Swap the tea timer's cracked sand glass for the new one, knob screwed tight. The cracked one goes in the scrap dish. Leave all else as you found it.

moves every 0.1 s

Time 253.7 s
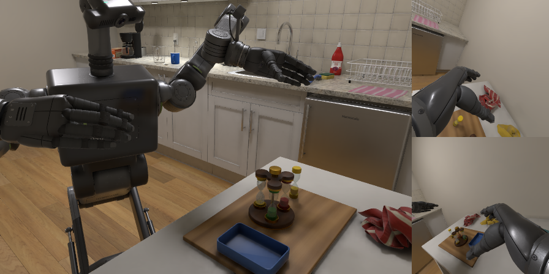C521 R460542370565549558576462447096t515488623i521606624m504606625r487607622l472604602e364590370 L557531439555539426419500441096t515512623i521394624m504394625r487393622l472396602e524501534

R499499500 L499499500
B500503499
B499511497
B497522493
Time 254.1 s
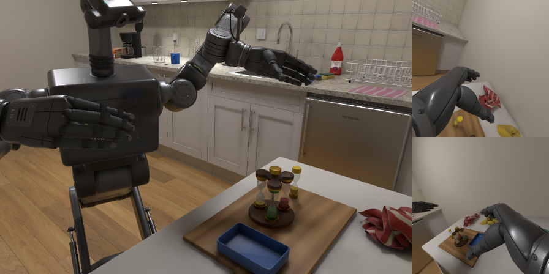C521 R460542371566548558575461446096t515488623i521606624m504606625r487607622l472604602e365590371 L558531439554539426419501441096t515512623i521394624m504394625r487393622l472396602e526501534

B496534490
R505498505 L505501505 B495543487
B494550485
B493556483
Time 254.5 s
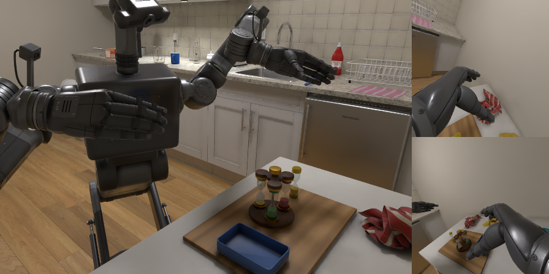C521 R474542381568549555573462443096t515488623i521606624m504606625r487607622l472604602e376590383 L574531445551539423417500445096t515512623i521394624m504394625r487393622l472396602e543502541

B493561482
B493563481
B493562481
B494559482
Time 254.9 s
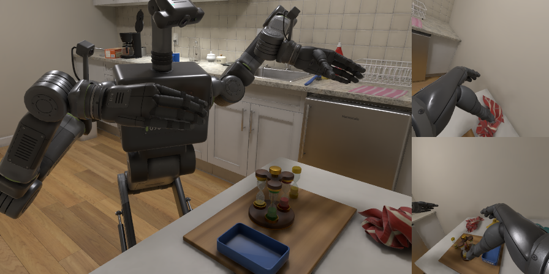C521 R491542393571549551570462439096t515488623i521606624m504606625r487607622l472604602e393590400 L595532452547539421414500449096t515512623i521394624m504394625r487393622l472396602e569501548

B494555483
B494549485
B495541487
B496532490
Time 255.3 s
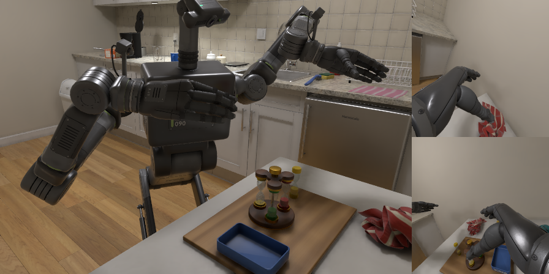C521 R504542400573549548567462437096t515488623i521606624m504606625r487607622l472604602e408590414 L610532455543539419412500453096t515512623i521394624m504394625r487393622l472396602e590501553

B497522494
B499510497
hold
hold
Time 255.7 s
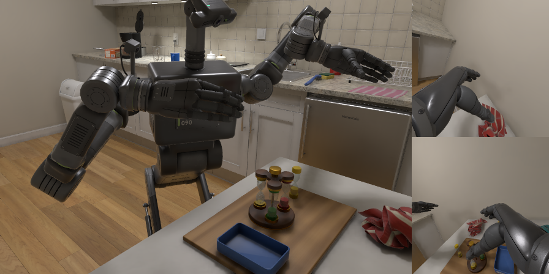C521 R507542402574549547566462436096t515488623i521606624m504606625r487607622l472604602e412590417 L614531455542539418411500454096t515512623i521394624m504394625r487393622l472396602e596501554

hold
hold
hold
hold
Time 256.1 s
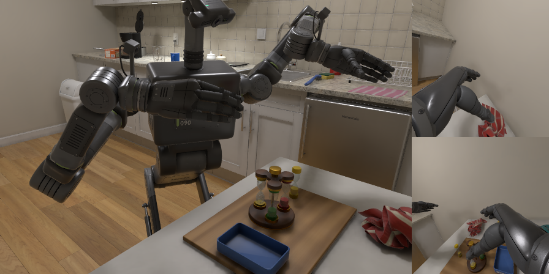C521 R507542402574549547566462436096t515488623i521606624m504606625r487607622l472604602e412590417 L614531455542539418411500454096t515512623i521394624m504394625r487393622l472396602e596501554

hold
hold
R499498501 L499497501
R499492502e498491502 L499492502e503497501
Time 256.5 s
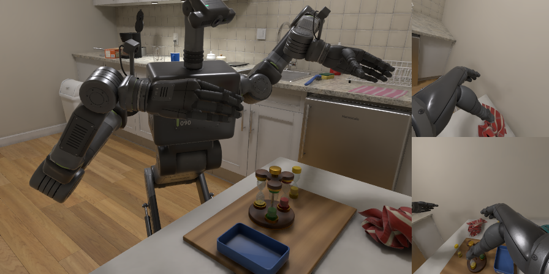C521 R507542402574549547566462436096t515488623i521606624m504606625r487607622l472604602e412590417 L614531455542539418411500454096t515512623i521394624m504394625r487393622l472396602e596501554

R499483503499500500500e496481504 L499484503499500500500e506489500
R499475503e496472506 L499476503e506481500
R499473502e497470506 L499472503e504477500
R499472500e498470505 L499472501e502475499
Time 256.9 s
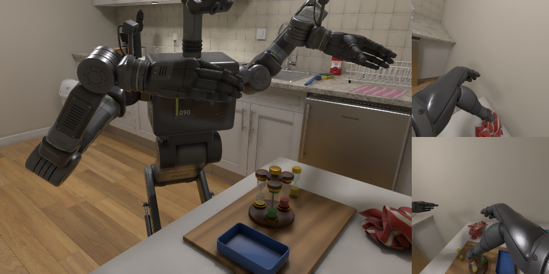C521 R507533403574549546566461436096t515488623i521606624m504606625r487607622l472604602e411580419 L614522456542538418411500454096t515512623i521394624m504394625r487393622l472396602e598495555

R499476500e499473506 L499476500e502475498
R500479499e499476507 L499479499e501475498
R500480499e499477506 L500479499e501475498
R500479499e499476506 L500479499e501475498
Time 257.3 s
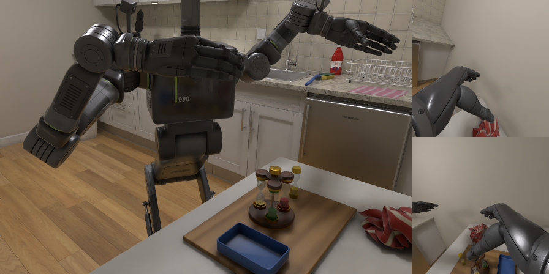C521 R507523403574549547566461436096t515488623i521606624m504606625r487607622l472604602e410569421 L614513456542538418411500454096t515512623i521394624m504394625r487393622l472396602e598484554

R499479499e499475506 L500478499e501475498
R500483499e498478506 L500481499e502476496
R500489499501500500500e497483507 L500488498e503480495
R500496499 L500496498501500500500e503490496
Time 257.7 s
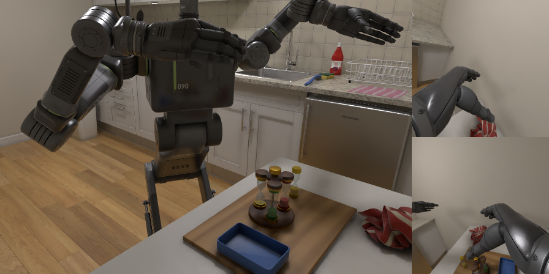C521 R507516403574549547566461436096t515488623i521606624m504606625r487607622l472604602e409560424 L614505456542538418411500454096t515512623i521394624m504394625r487393622l472396602e599474553

L499500499
hold
R499498500
hold
hold
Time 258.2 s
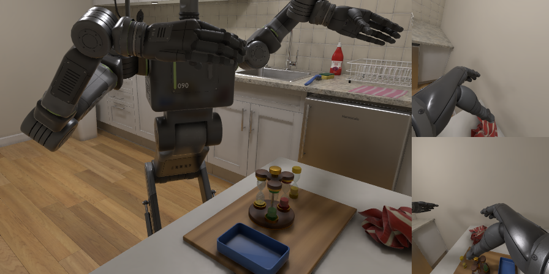C521 R507516402574549547566462436096t515488623i521606624m504606625r487607622l472604602e409559424 L614506455542539418411500454096t515512623i521394624m504394625r487393622l472396602e599474552

hold
Li501500500r500513502l500503502
Li502500500m501500500r501546492l502524507
Li502500500m502500500r502560468l506556494
Lr502547450l507560465
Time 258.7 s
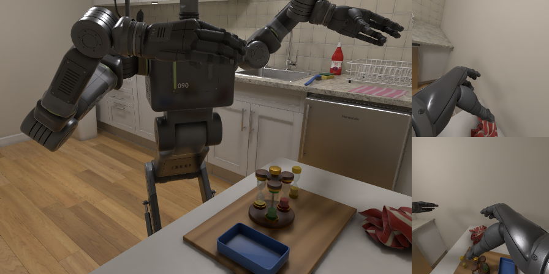C521 R507516402574549547566462436096t515488623i521606624m504606625r487607622l472604602e409559424 L614506455542539418411500454096t515512623i523395624m505394625r488441611l474426609e599474552

Lr502519457l504535454
Lr501504477l501507468
Lr500500492l500499487
hold
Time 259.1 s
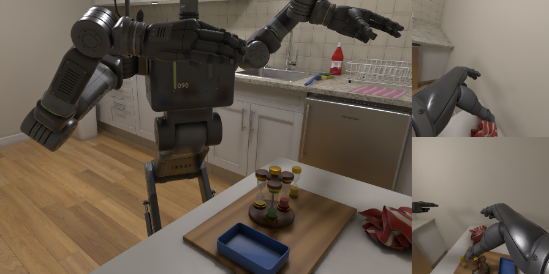C521 R507516402574549547566462436096t515488623i521606624m504606625r487607622l472604602e409559424 L614506455542539418411500454096t515512623i523394624m506394625r490460568l478461563e599474552

Lr500500498l501500498
Ri501500500r500487501l500497502 Lr500500499l501500498
Ri502500500m501500500r500460494l502476507
Ri502500500m502500500r502440468l506444494 Ll500500499
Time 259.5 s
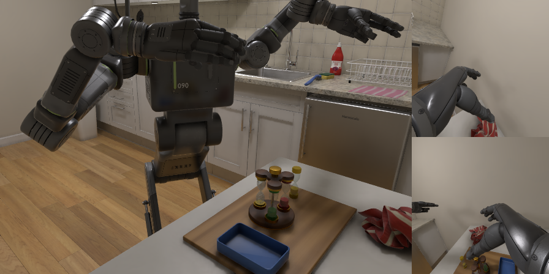C521 R507516402574549547566462436096t515488623i522605624m504606625r487597623l472602604e409559424 L614506455542539418411500454096t515512623i523394624m506394625r490460566l479461560e599474552

Rm502500500r503451451l507440465
Rr503478455l504465454
Rl501493468
Rl500501487
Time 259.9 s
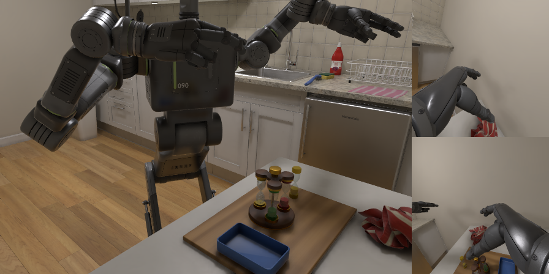C521 R507516402574549547566462436096t515488623i523606624m506606625r490540571l478538568e409559424 L614506455542539418411500454096t515512623i523394624m506394625r490460566l479461560e599474552

Rt500501500i500497501m500499500r500500497l501501495 Lt500499500i500503501m500501500
R500500500t500505501i500492501m500495500 L499500499501500507500t500494501i500510501m500507500
R500501500501501501500 L498501497502500516500t500488501i500514501m500512500
R500503500502502502500t500508501i501495500m500495500 L496502496502501524500t500486501i501512500m500512500
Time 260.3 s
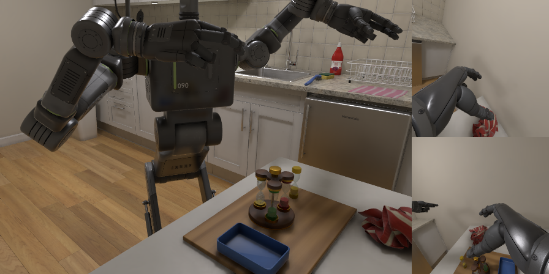C521 R507517402574549547566462435093t515492624i523598626m506602625r490540566l479539560e409559424 L613506455538544419412491454088t515506624i523405626m506401625r490460566l479461560e600475553

R499505501503503503500m500495500 L494503494502502529500t500488500i501511500m500512500
R500508502505504504500t500502500m500499500 L493505492500503535500t500489500i500511500m500512500
R500511502506505505500t500507501i500496500m500497500r500500499l500500499 L493508489498505541500t500487500i500511500m500512500
R501515501507506506500t500501500i499500500r499500500 L493510487496507545500t500487500i500510500m501512500
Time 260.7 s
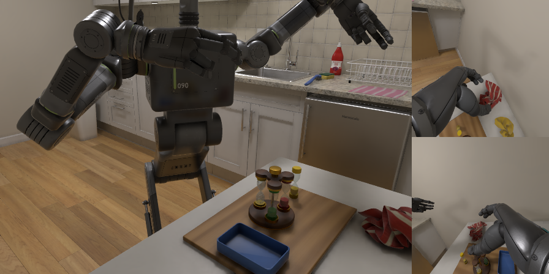C521 R507519403573550546565469431086t515497624i524596625m506599625r490540566l479539560e407559425 L610509452515555418421456457061t515492624i524418626m506415625r490460566l479461560e606483553

R501518502507507506500t500499500i500501500 L492511484493509546500i500505500m501505500
R501520502508507507500i500502500r500500501 L491513483490508544500t500498500i500503500m500505500
R500520502508507507500 L490515482487508543500i500502500m500501500
R499521502508507508500 L488516481485507541500t500494499i500505499m500505499r500500499l500500499
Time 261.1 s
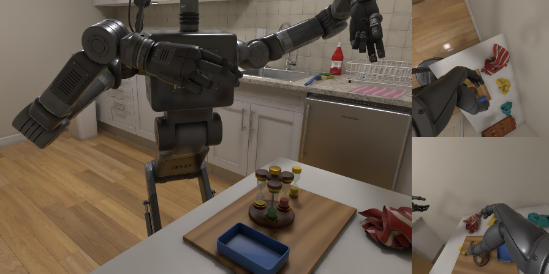C521 R508528403573552544559485421084t515497625i524596625m506597625r490540566l479539559e403558426 L605514444469534411468408476043t515483624i524425626m506424625r490460566l479461560e617504551

R499522502509508508500 L487517479484506541500t500498500i500501500m500501500r500499500l500499500
R499521502509508507500 L485516478483504540500i500499500l501500500
R498521502508508507500 L483518476482502540500l500500501e501582485
R498521502508507508500 L481518474483500539500e494576486
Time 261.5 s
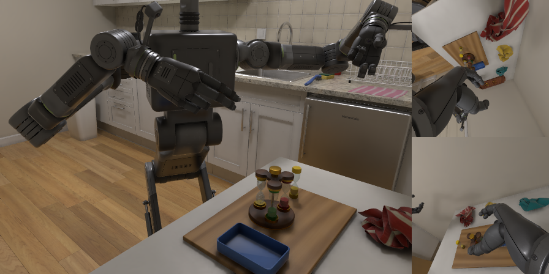C521 R508538404572555543550501414085t515497625i524596625m506597625r490540566l479539559e400558428 L599520434456487411524403502040t515480624i524426625m506425625r490459566l479461560e622537546

R498521502509507508500 L480518474484499538500
R497521502509508508500 L478519473485496538500
R497519501508508507500 L476518472487494538500r500501500
R497517501507507506500 L474519472491491537500
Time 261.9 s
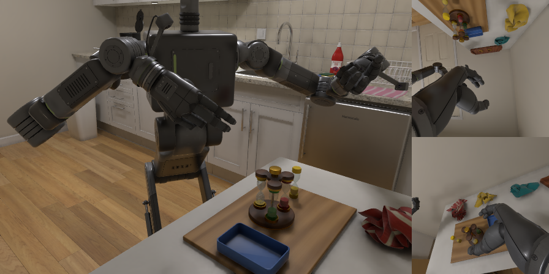C521 R507547405570558542540517410085t515497625i524596625m506597625r490540566l479539559e400558428 L592526423479448417570433524040t515480624i524426625m506425625r490459566l478461560e615566539

R498515502506505506500 L473518471494490536500
R498510502505504505500 L474516474498490531500
R499507501503503503500 L477513478502491525500
R499504501502502502500 L480510482505492521500
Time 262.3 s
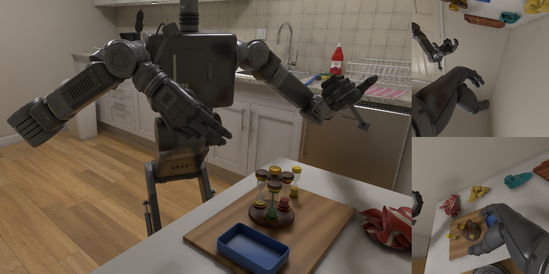C521 R507552405569560541532526409085t515497625i524596625m506597625r490540566l479539559e400558427 L584533411517443420588471539040t515480624i524426625m506425625r490460566l478461560e608578532

R499504501502501502500 L480508484506493519500e527458484
R500502501501501501500 L484508486508494515500e525455480
L488510487510494512500
R499500501501500500500 L488510488511494512500
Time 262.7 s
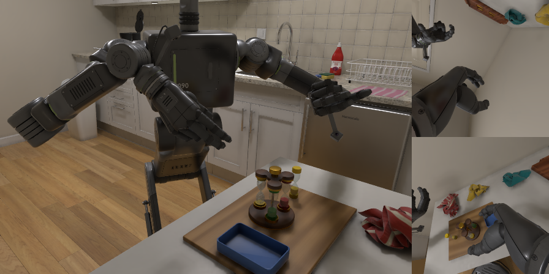C521 R507553405568560541530528409085t515497625i524596625m506597625r490540566l479539559e400558427 L578537405537457418588489545040t515480624i524426625m506425625r490460566l478461560e617562524

R499500500 L485509487513494512500
L480511485519495511500
R500499501500501500500 L476513483525496511500
L475515484530498508500
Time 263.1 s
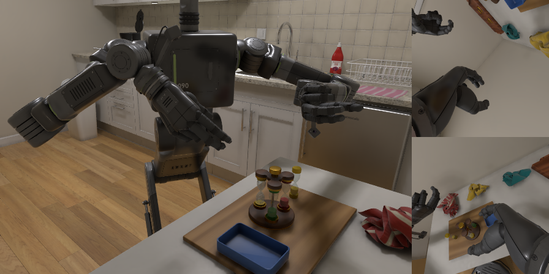C521 R507554405568560542530529409085t515497625i524596625m506597625r490540566l479539559e400558427 L571543398549486414586492550040t515480624i524426625m506425625r490460566l478461560e618554510

L476515487532501504500
R499499501 L477514491534505501500
L477513495534508497500
L478513498535512493500e489463467
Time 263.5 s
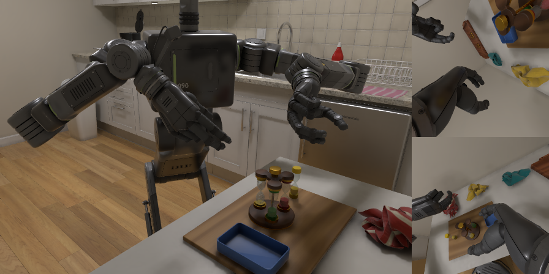C521 R507554405568560541529529409085t515497625i524596625m506597625r490540566l479539559e400558427 L562551392545527415588472538040t515480624i524426625m506425625r490460566l478461560e616539494

L478514502536516490500e484467466
L478514506536520488500e480472466
L479513511535525487500
L481512514533528487500
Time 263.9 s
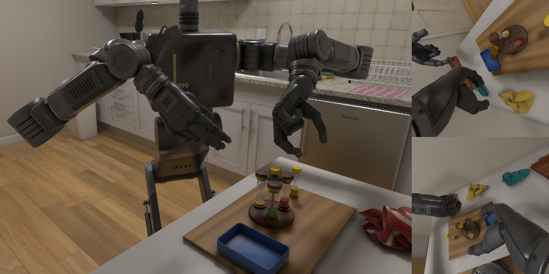C521 R507554405568560541529529409085t515497625i524596625m506597625r490540566l479539559e400558427 L553559394531562428586449493040t515480624i524426625m506425625r490460566l478461560e609527480

L483512517531530488500
L485512519530531488500
R500499501 L488512520528533489500e468492471
L490511520527534491500e467492473
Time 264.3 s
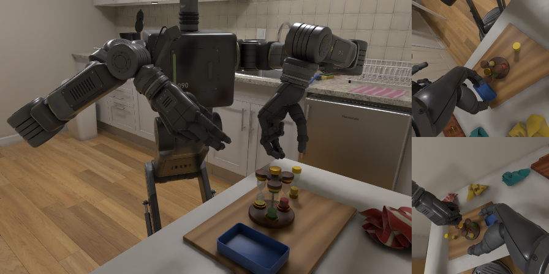C521 R506554405568560541529529409085t515497625i524596625m506597625r490540566l479539559e400558427 L546565402516585450561452437040t515480624i524426625m506425625r490460566l478461560e597523467

L492511520527535493500e465497474
L493510518527536495500e463491477
L495510514526535497500e460483479
L497508509523530499500e460483482
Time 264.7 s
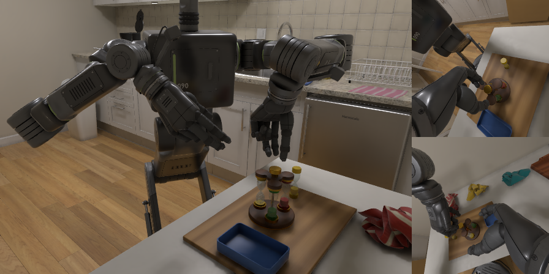C521 R506554405568560541529529409085t515497625i524596625m506597625r490540566l479539559e400558427 L542571410504598482516481403040t515480624i524426625m506425625r490460566l478461560e582518457

L499505505516521500500e469491487
L500502502510513501500e480497493
L502501501505507501500
L502501502503504500500e492498497
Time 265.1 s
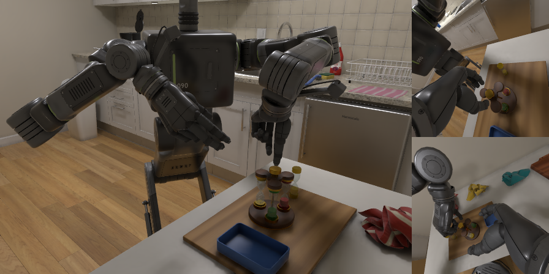C521 R506554405568560541529529409085t515497625i524596625m506597625r490540566l479539559e400558427 L542572412500600499493499400040t515480624i524426625m506425625r490460566l478461560e573516453

L501500501
hold
hold
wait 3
R501498502 L501499502
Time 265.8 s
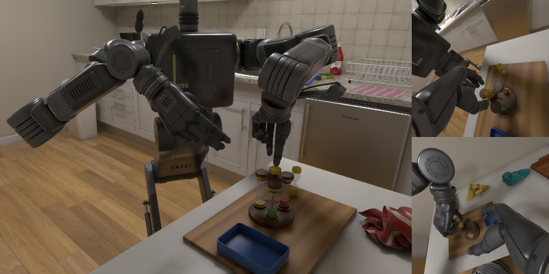C521 R506554405568560541529529409085t515497625i524596625m506597625r490540566l479539559e400558427 L542573411500600500492500400040t515480624i524426625m506425625r490460566l478461560e572515452

L501499503
hold
R501499502
hold
hold
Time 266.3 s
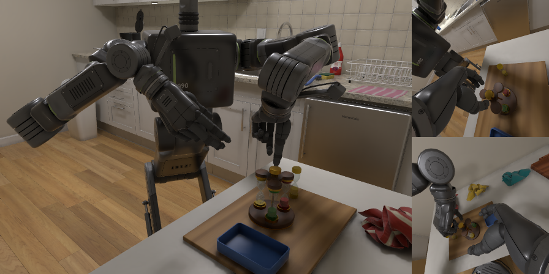C521 R506554405568560541529529409085t515497625i524596625m506597625r490540566l479539559e400558427 L542573412500600500492500400040t515480624i524426625m506425625r490460566l478461560e572515453

L502505500500504501500t500497500i500503500m500503500
L504512499500507501500t500495500i500502500m500502500l501500499
L503515500500506500500t501487498i499506499m500506499r500499498l501500498
L501513501t500498500i500502500m500502500r500499500l501500500
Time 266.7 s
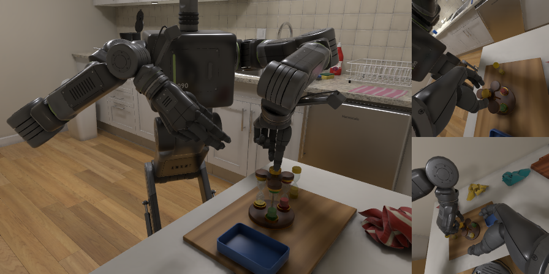C521 R506554405568560541529529409085t515497625i524596625m506597625r490540566l479539559e400558427 L543577411500600500485500401031t515474624i524429625m506428625r490460566l479461559e572518452

L500510501t500503500
L501507501r500500501l500500501
L501503501i500499500
hold
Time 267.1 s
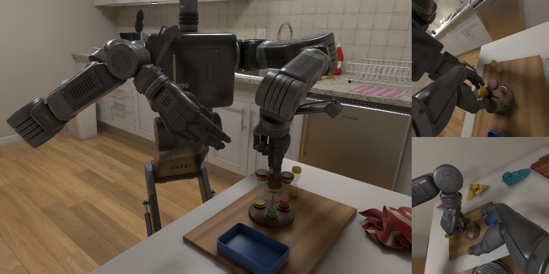C521 R506554405568560541529529409085t515497625i524596625m506597625r490540566l479539559e400558427 L543580411500600500485500401032t515477624i524430625m506429625r490460566l479461560e572520452

hold
Lt500498500i500503500m500503500
Lt500495500i500505500m500505500
Li500505500m500505500
Lt500496500i500505500m500505500
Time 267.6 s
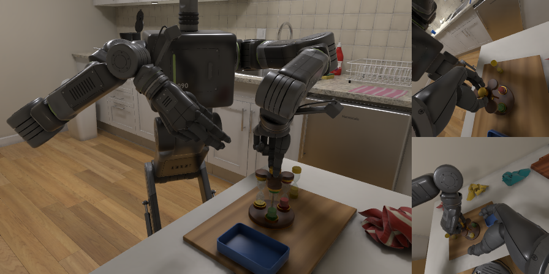C521 R506554405568560541529529409085t515497625i524596625m506597625r490540566l479539559e400558427 L543580411500600500485500401023t515473624i524434625m506434626r490460566l479461560e572520452

Lt500497500i500504500m500504500
Lt500499500i500501500m500500499
Lt500491498i499505499m500505498r500500499l500500499
Lt502481494i498510497m499510496r500500497l500500497
L501500501500498500500t503473490i498514495m499514494l501500497e499498500
L501500501500488500500t503475491m499512495r500500497e502499501
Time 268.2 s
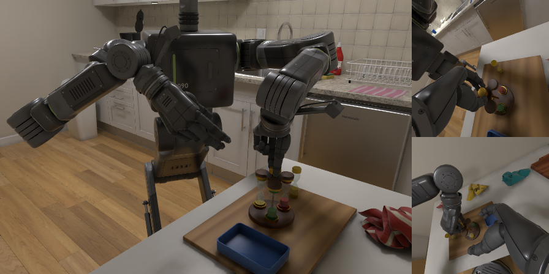C521 R506554405568560541529529409085t515497625i524596625m506597625r490540566l479539559e400558427 L543580411500600500486500401019t515470624i524436625m506436625r490460564l479461557e572519452

L501501501500477500500m500513495r500500497l501499497
L501501502500471501500r500500497
L501502502500472501500t504477492i498512496m500512495r500500497l500500498
L501502501500482500500t504479493i498511497m499511496r500500497l500500498
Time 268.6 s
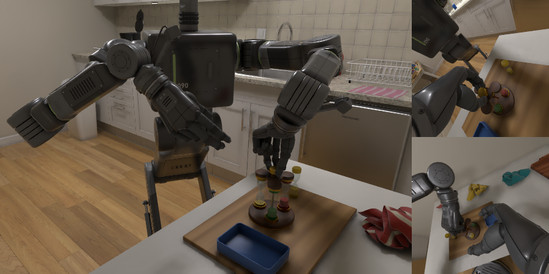C521 R506554406568560541529529409085t515497625i524596625m506597625r490540566l479539559e400558427 L543580411500600500525500403019t514470624i524437625m506436625r490460560l479460554e576521454

L500502501500492500500i498510497l500500498
L500502501t504480494m500510496r500499498l500499498
Lt504481494i498510497
Lt503482494m500509497r499499498l500499499
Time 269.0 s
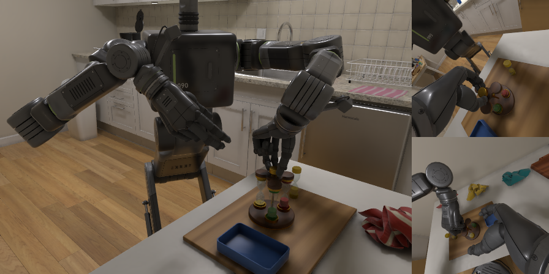C521 R506554406568560541529529409085t515497625i524596625m506597625r490540566l479539559e400558427 L543580411500600500528500404019t515471624i524437625m507436625r490459558l479459552e578521454

L501502501500494500500i498509497r499499499l500499499e502500500
L501502501500483500500t503483495
L501502501500469500500r500498499e521500510
L502502502500455500500t503482494i499510497
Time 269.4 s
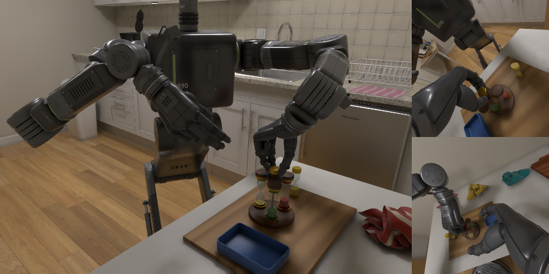C521 R506554405568560541529529409085t515497625i524596625m506597625r490540566l479539559e400558427 L543580411500600500556500417019t515471624i523436625m506436625r490457556l478458551e582521456

L502502502500447500500e542497526
L502502502500443500500t503481494i498511497
L502502502500443500500e542491535
L502502502500443500500
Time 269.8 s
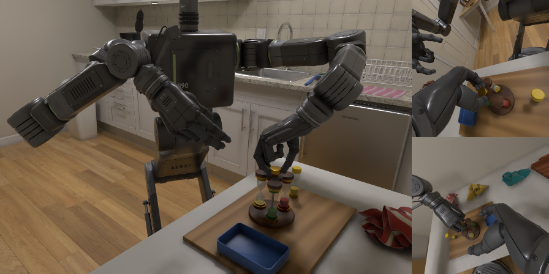C521 R506554406568560541529529409085t515497625i524596625m506597625r490540566l479539559e400558427 L543580411500600500599500483019t515470624i523436625m506436625r490457556l478458551e598518469

L502502502500444500500e531483535
L502502502500446500500
L501502502500451500500e509465523
L501502502500459501500
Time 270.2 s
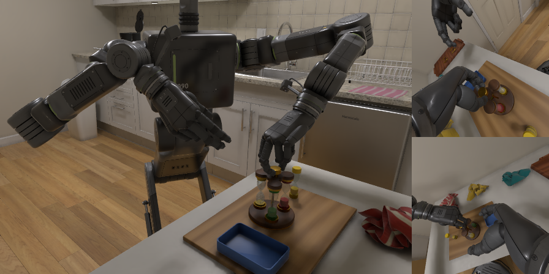C521 R506554406568560541529529409085t515497625i524596625m506597625r490540566l479539559e400558427 L543580411500600500588500547019t516470624i523436626m506436625r490457556l478458551e607508481

L501502502500464500500
L500503502500468499500e464439497
L501502502500472499500e457442494
L502502503500479499500e470465496
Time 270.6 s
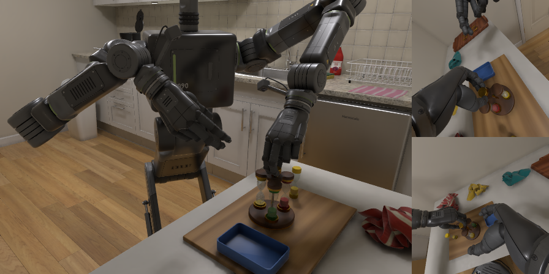C521 R507554406568560541529529409085t515497625i524596625m506597625r490540566l479539559e400558427 L543580412500600500558500582019t516471624i523436626m506437625r490457556l478458551e596487481

L501502503501483500500e487487498
L501502503501484500500t501482495e499500499
L501502503500484499500
L501502502500484499500e514517499
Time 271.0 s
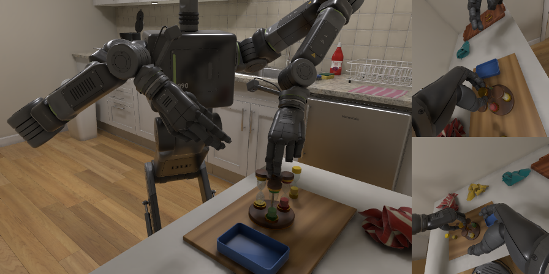C521 R507554405568560541529529409085t515497625i524596625m506597625r490540566l479539559e400558427 L543580412500600500534500594019t515471624i523436626m506437625r490457556l478458551e594485481

L501502502500484499500e515521498
L501502502501477500500t502483495i499510497m500508497
L501502502501464500500
L501502502500453499500t502484495i499509497e487513478
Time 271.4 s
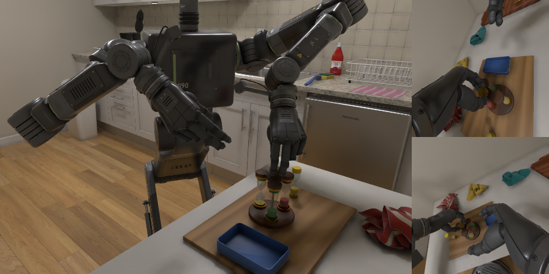C521 R507554406568560541529529409085t515497625i524596625m506597625r490540566l479539559e400558427 L543580412499600500494499600019t515471624i524436625m507437625r490457556l478458551e597491479

L500502502500446499500
L500502502501443499500
L500502502501443499500t502483495
L500502502501443499500t502482494i498509497
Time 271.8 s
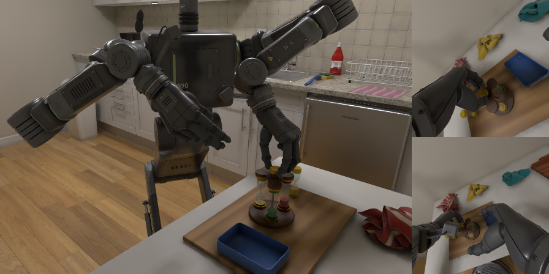C521 R506554406568560541529529409085t515497625i524596625m506597625r490540566l479539559e400558427 L543580412499600500431499572019t515471624i524437625m507437625r490457556l478458551e585494467

L500502502501443499500e468519473
L500502502501442499500t502481494m499508497
L500502502501443499500t503480494i498510497m499509497
L500502502501447499500t503479493e475515485
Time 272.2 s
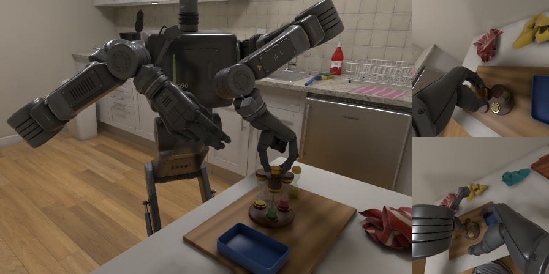C521 R506554405568560541529529409085t515497625i524596625m506597625r490540566l479539559e400558427 L543580411499600500400499500019t515471624i524437625m506437625r490457556l478458551e573501457

L500501502501456500500
L500501502500470500500
L500502502500484500500
hold
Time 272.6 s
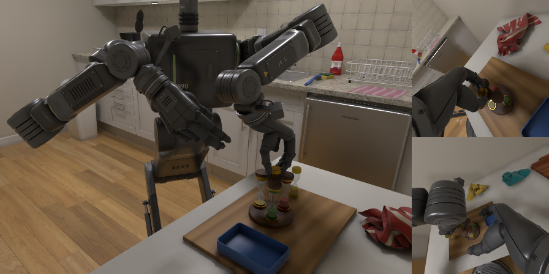C521 R506554405568560541529529409085t515497625i524596625m506597625r490540566l479539559e401558427 L542580411500600500411500454019t515471624i524436625m506437625r490457556l478458551e568505454

hold
L500501502t502482495i499510497m500508497
L500500501501503500500t501492498i499505499m500504499
L500499502500513500500t500501500i499500500m500499500e501494502
